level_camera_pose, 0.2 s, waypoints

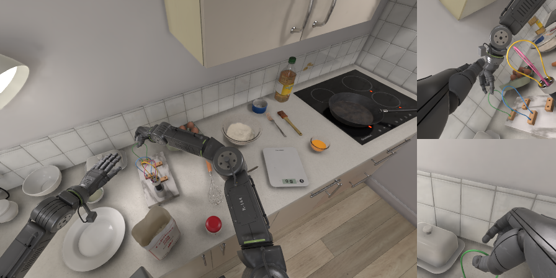R -340 672 580, -58 81 -11, -40 -17 90, 13, tips 12 22 105, 13 57 105, 5 37 62, -8 34 55, -18 33 50. L -356 614 356, 14 88 45, -26 47 -84, 25, tips 47 -87 62, 23 -121 81, 3 -129 86, -15 -122 82, -33 -101 75. Base. Camera 836, -3 75 66, 100 4 0
R415668395442581489460483590013t500500500i500500500m500500500r500500500l500500500 L411653339514588545474547416025t500500500i500500500m500500500r500500500l500500500 B500500500

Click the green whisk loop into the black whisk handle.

R415669395442581489460483590013i499500500m500500499r500500499l500500499 Lt499499500i500500499r500501501l500499498
